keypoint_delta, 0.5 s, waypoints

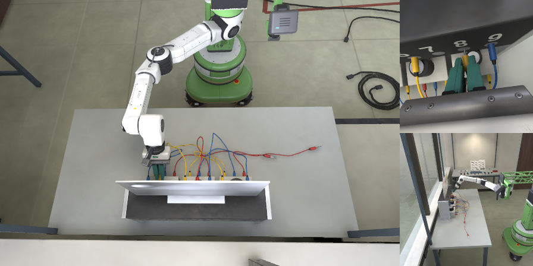R -194 959 232, -1 82 -57, -100 0 1, 10. Base. Camera 1181, -4 92 39, 100 4 0

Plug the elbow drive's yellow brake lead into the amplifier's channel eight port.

R500500490490499499510499499 B500500500
